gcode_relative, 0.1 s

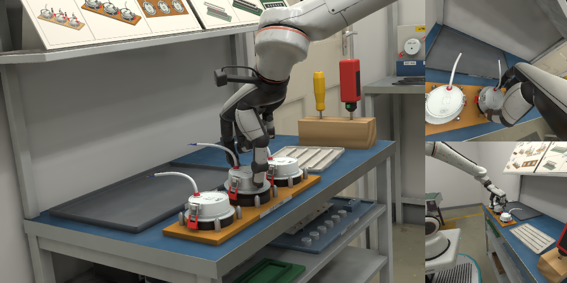R 521 195 69, 0 0 -100, 94 -34 1, 43, tips 22 21 176, 22 108 169, 9 63 89, -14 60 80, -31 59 72. Base. Camera -223 966 372, 72 -66 -22, -69 -72 -9

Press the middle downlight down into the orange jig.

G91 G1 X0.0 Y0.0 Z0.0 A0.0 B0.0 C0.0 S27.8
